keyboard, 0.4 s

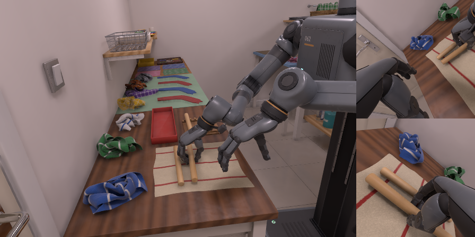R 12 500 733, 0 100 0, -100 0 -7, 17, tips 17 30 124, 25 63 124, 6 63 124, -14 62 121. L 150 363 522, 1 100 -1, 100 -1 4, 96, tips 17 13 122, 29 -106 123, 6 -107 125, -18 -107 121. Base. Camera 1325, -3 41 91, 100 8 0

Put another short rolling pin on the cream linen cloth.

R> a1 f5 x14 middle 0 -2 0
